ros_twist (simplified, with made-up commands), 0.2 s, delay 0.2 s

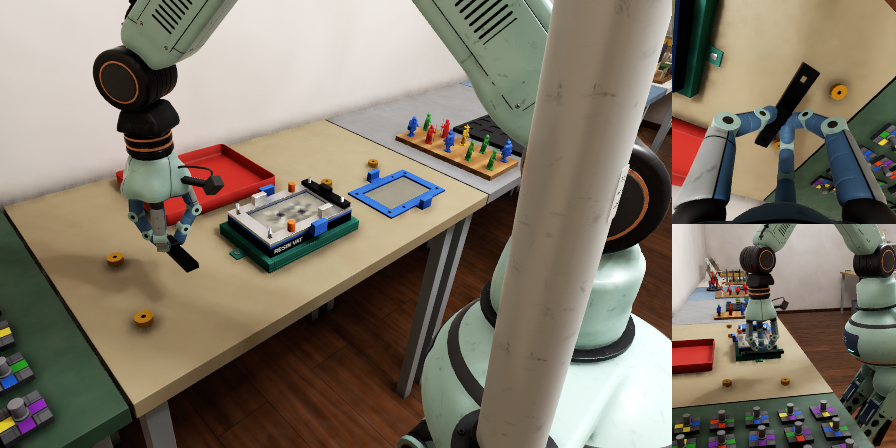R 428 249 86, -2 -1 -100, -1 100 -1, 7, tips 0 -16 146, 5 8 142, -6 8 142. Base. Camera -133 478 509, 57 -61 -55, -69 -72 8

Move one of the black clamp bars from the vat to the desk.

twist: {linear: {x: -0.002, y: 0.004, z: -0.103}, angular: {x: -0.01, y: 0.01, z: 0.00}}
gripper: {position: 0.012}
thumb: {thumb_x: 0.000, thumb_y: 0.000, thumb_z: 0.000}
index: {index_x: 0.000, index_y: 0.000, index_z: 0.000}
middle: {middle_x: 0.000, middle_y: 0.000, middle_z: 0.000}
cmd_vel: {linear: {x: 0.000, y: 0.000}, angular: {z: 0.00}}
